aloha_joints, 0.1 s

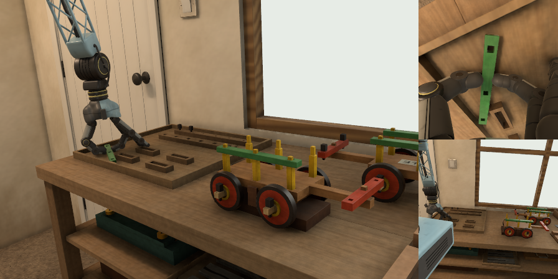R joints -28 51 -2 109 -3 18 48, 622 272 833, 6 -2 -100, 95 -30 6, 13, tips 0 -20 157, 30 109 169, 0 16 160, -30 117 164. Torso joints 604. Camera 123 -890 1181, 60 76 -26, 77 -63 -6
[-0.494, 0.882, -0.031, 1.906, -0.059, 0.312, 0.831, 0.08, 0.000, -0.020, 0.157, 0.030, 0.109, 0.169, 0.000, 0.016, 0.160, -0.030, 0.117, 0.164, 0.604]

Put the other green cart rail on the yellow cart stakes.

[-0.488, 0.884, -0.025, 1.905, -0.055, 0.316, 0.829, 0.00, 0.000, -0.011, 0.152, 0.030, 0.101, 0.174, 0.000, 0.002, 0.153, -0.030, 0.109, 0.169, 0.603]
